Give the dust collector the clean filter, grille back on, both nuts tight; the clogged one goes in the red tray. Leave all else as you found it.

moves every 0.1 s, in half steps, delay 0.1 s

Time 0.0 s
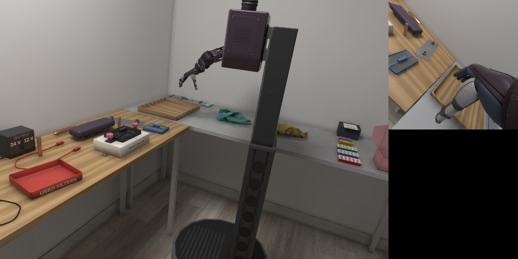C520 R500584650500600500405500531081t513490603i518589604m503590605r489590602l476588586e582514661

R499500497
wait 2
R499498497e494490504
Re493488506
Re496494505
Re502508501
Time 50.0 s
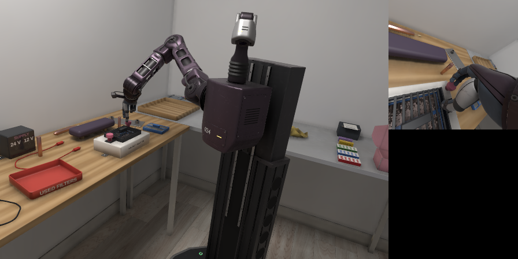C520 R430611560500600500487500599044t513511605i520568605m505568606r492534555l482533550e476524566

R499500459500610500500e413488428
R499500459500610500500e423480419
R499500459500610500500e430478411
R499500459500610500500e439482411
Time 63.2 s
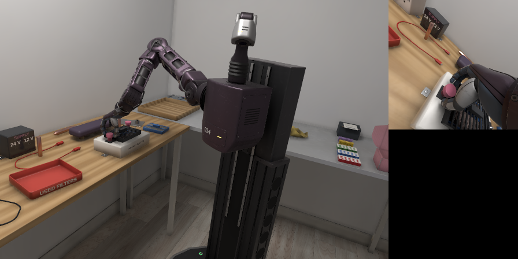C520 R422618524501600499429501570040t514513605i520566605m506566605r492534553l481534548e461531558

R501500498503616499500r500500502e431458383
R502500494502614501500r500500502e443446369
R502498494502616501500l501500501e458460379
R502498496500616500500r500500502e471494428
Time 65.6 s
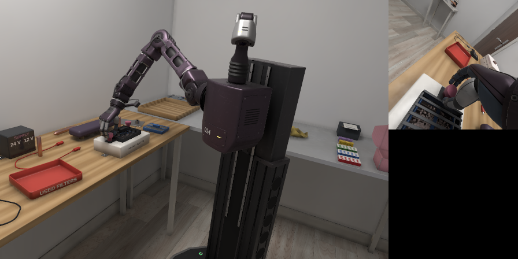C520 R422618524501600500448500415029t513518605i520560605m506560606r492533555l482533550e469521559

R501500498t500505500i500496500m500499500
Rt500505499i500496500
R503500499500500500500t500500499i500496500
Rt500505499i500499500m500496499l500500499
R501500498500488500500t501511497i499496498m499492497r500500498l500500498
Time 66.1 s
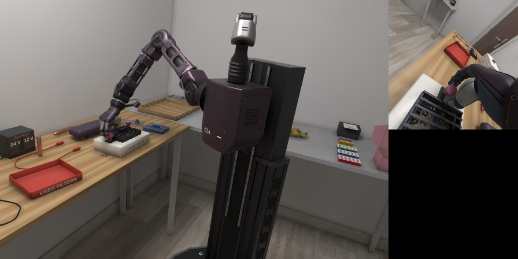C520 R422618524500600500448500414024t512521604i520557605m506559606r492533555l482533550e469521559

R501498498500466500500t502518495i499493497m499489496l501500498
R499498497500436500500t502518495i499492498r500500497l501500498
R499498497500408500500t500517495l501501498
R501498498500392500500r500500498l501500498e447530470
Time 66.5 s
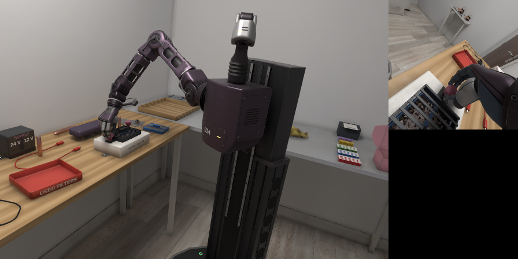C520 R422618524500600500487500401022t515522604i520555605m505557605r492533553l483533548e463524555

R501498498500384500500m500492497r500500498l500500498
R502498496500382500500r500500498l500500498
R502498496500382500500
R502498496500384500500t498518494r500500498l500500498e452524448
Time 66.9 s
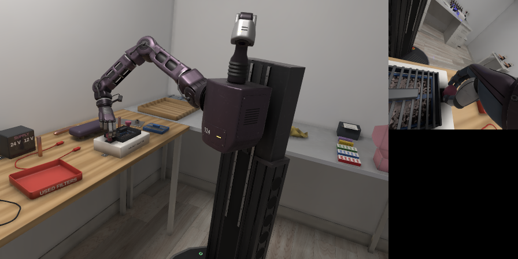C520 R422618525500600500564500424022t515522604i520555605m504557605r492533550l482533545e453531548

R502498494500382500500
R502498494500382500500e461494421
R502498494498384499500t497518495m501493498r500501499l500501499
R503498493498384499500e481480434
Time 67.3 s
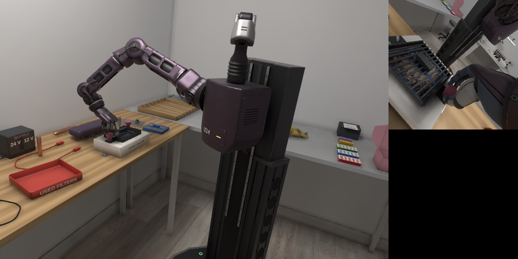C520 R421618525500600501600500496022t515521604i520555605m505557605r492533549l482533544e445530534

R505498493498382499500
R507498494500382500500
R507498494500382500500t496518494i499495498r500501499l500501499
R507498494500382500500e513468484
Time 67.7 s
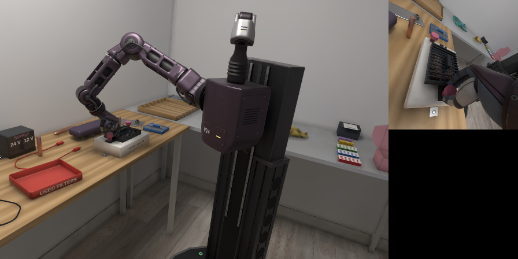C520 R421618524500600500562500578022t515522604i520555605m506557605r492535548l482535543e445524525

R508498497501382498500e517474507
R510498497499382497500e521484534
R510498497498382499500t495518494r499501499e526488554
R509498499498382499500e530494564
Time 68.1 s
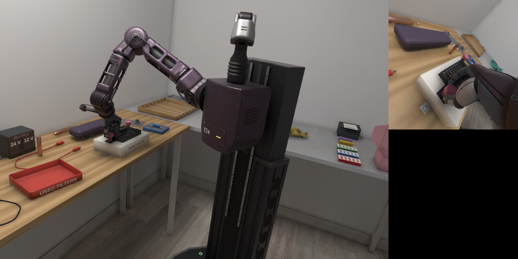C520 R421618524500600500494500600022t514522604i520556605m506558605r492535547l482535542e449520530

R509498499500384500500
R509498499500382500500
R508498501500384500500
R508498501500396500500t498509498i499497500m500496499
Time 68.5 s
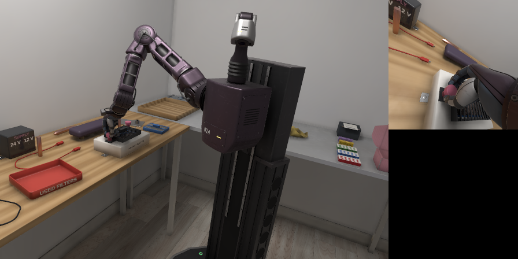C520 R421618524500600500422500562022t513522604i520556604m506558606r491536547l482535542e457518542

R508498501500418500500t501500500i500501500m500499500
R508500501500446500500t500498500i500502500m500502500
R506500500501474498500t499496500i500504500m500504500
R504500500499504497500t499492500i500507500m500508499r500500501l500500501e504506510
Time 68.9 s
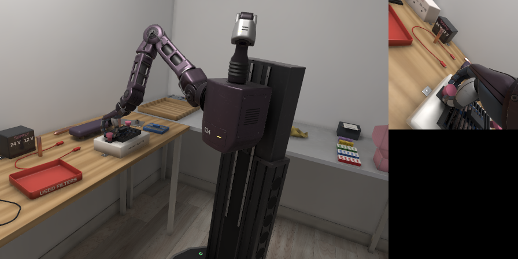C520 R422618524500600501403500525029t514519604i521560605m506561606r491536547l482535542e462517549

R503498499498534499500t499493500i499508500r500498505l501498504e492514503
R502498496499564502500i499505500m500503500r500499504l500499503
R501500498500592500500t499498500i500501500l501499505e456520465
R501500498501610498500r500500502e450514443
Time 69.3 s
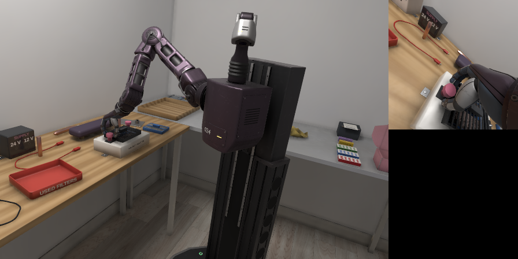C520 R422618524500600500428500570040t513513604i520566605m506566606r491535551l482533547e458520546

R501500498501616498500l501499503e452508433
R502500496500616500500r500500502l500499502e459510436
R503500497500616500500r500500502e465506436
R503500499500616500500l500500501
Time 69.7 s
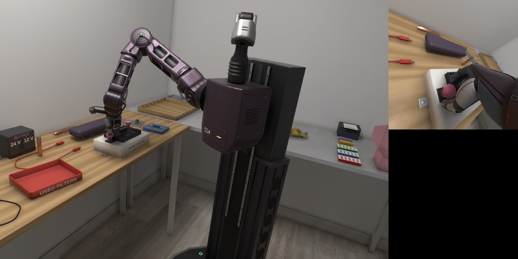C520 R421618524500600500493500600041t513513604i520566605m506566606r491534553l482532549e449522533

R503500499500616500500r500500502e476516462
R504500500498616499500e481520477
R503498497498616499500e483518482
R503498497498614499500
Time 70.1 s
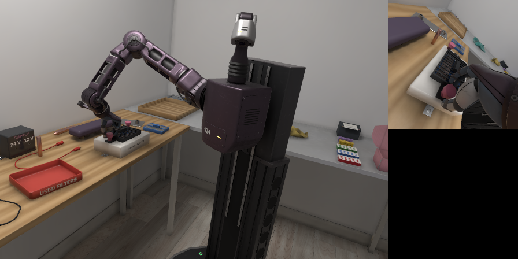C520 R422618524500600500570500572041t513513604i520566605m506566606r491534555l482533550e445525527

R503500499500616500500e494528521
R503500499500616500500
R503500499500616500500
R503498499498614499500
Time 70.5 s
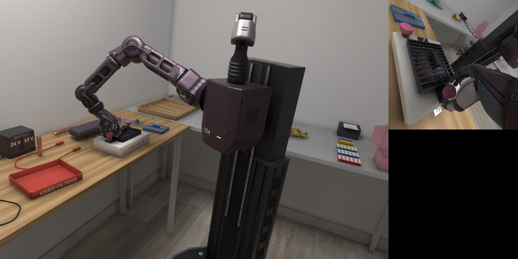C520 R421618524500600501600500496041t513513604i520566605m506566606r491534555l482533550e445530534

R504498500498616499500
R503498499500614500500
R503500499500616500500
R503500499500614500500
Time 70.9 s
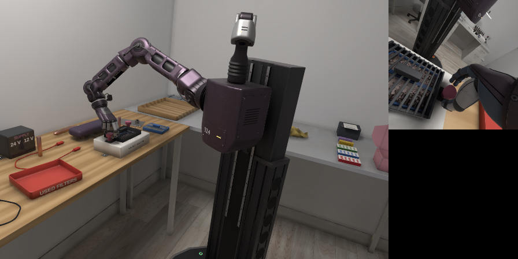C520 R421618524500600500564500423041t513513604i520566605m506566606r491534555l482533550e452530547

R503500497500616500500
R503498497500614500500
R501498498500614500500
R500498500500604500500t500505500i500495500m499494500
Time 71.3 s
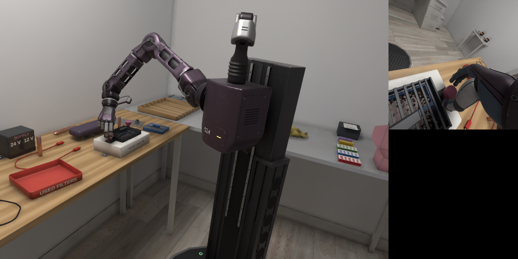C520 R422618524500600499486500401041t513513604i520566605m506566606r491534555l482533550e463524555

R502500501502580501500
R502500501502550501500t500505500i500495500m500494500
R500500500502522501500t500504500i500496500m500494500
Rt500504500i500496500m500499499
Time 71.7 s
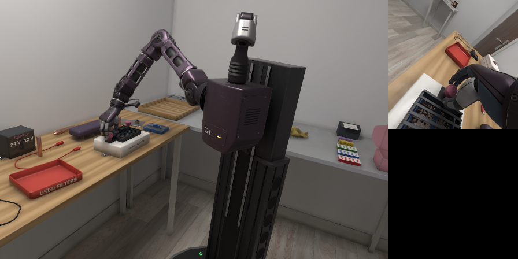C520 R422618524500600500448500415029t513518604i520560605m505560606r491534555l482533550e469521558

Rt500504500i500496500
Rt500504500i500496500m500500499
Rt500504500i499500500
R501500498500500500500t500503499i499498499m500498499
R501498498500488500500t500510497i499494498m500494498r500500498l500500498
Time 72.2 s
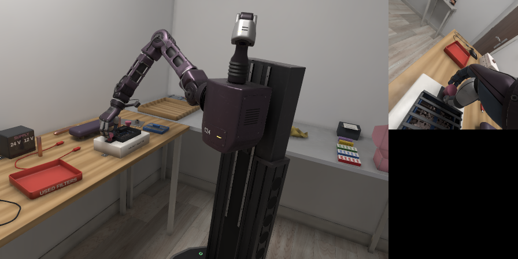C520 R422618524500600500448500415025t513522605i520558605m505560605r491534555l482533550e469521558

R501498498500466500500t501516495i499491497m500491497l501500498
R499498497500438500500t501516495i499491498r500500498
R500498496500410500500t501516495i499491498r500500498l501501498
R502498496500392500500t500516495r500500498
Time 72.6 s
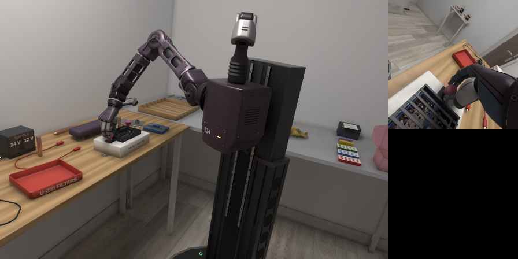C520 R422618524500600500486500401022t514522604i520556605m505558605r491534553l483533548e463523555

R502498496500386500500t500517495r500500498l500500498e447536470
R502498496500384500500i499493498r500500498l500500498
R502498496500384500500
R502496496498384499500m499494498r500500498l500500498e452528453
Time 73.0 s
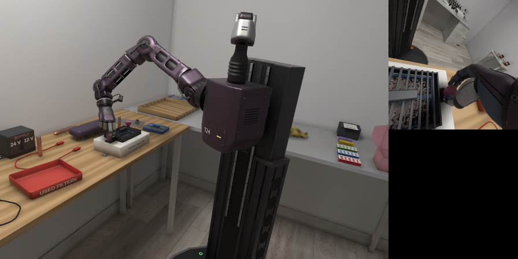C520 R421618524500600501563501422022t514522604i520556605m505558604r492534550l482533545e453530548

R502496494498386499500
R502498494500386500500t499518494r500501498l500501498e461496426
R504498495500386500500
R505496493500384500500e480480432
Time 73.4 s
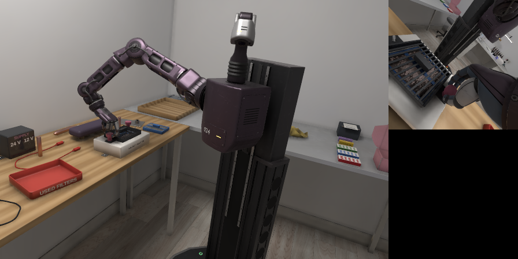C520 R421618525500600500600500492022t515522604i520555605m504557604r492535548l482534543e445530535

R505496493500384500500t497518495m501495499r500501499l500501499e490476444
R506496496500384500500e500470452
R506496496501384498500
R506496496501386498500e510470485
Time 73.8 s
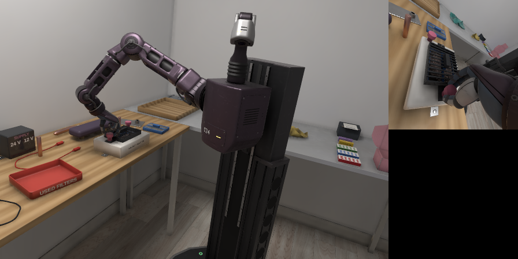C520 R421618524500600501573500568022t515522604i520556605m506557605r492536547l482535542e445525525

R508496497498386499500
R510496497498384499500t496517494e520480530
R508496497500384500500e525484540
R507496499500384500500e528492559
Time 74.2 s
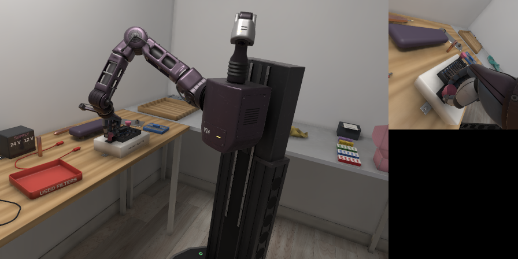C520 R421618524500600500501500600022t514522604i520556605m506558605r492536547l482535542e448520528

R509496499500386500500
R509496499498386499500
R508496501500386500500
R507494499500384500500
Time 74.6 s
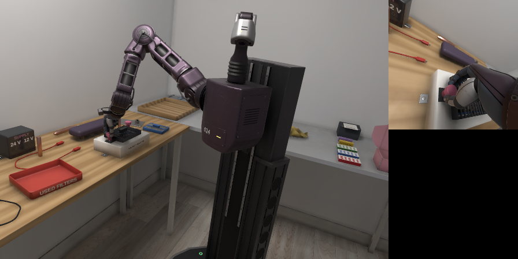C520 R421618524500600500421500562022t512523604i520556605m506559606r492536547l482535542e456518540

R506496500500386500500t499516495m499492496
R506496500499396497500e565504578
R507498499499418497500t501515495m499491496e557516573
R505492498500440500500e546512551
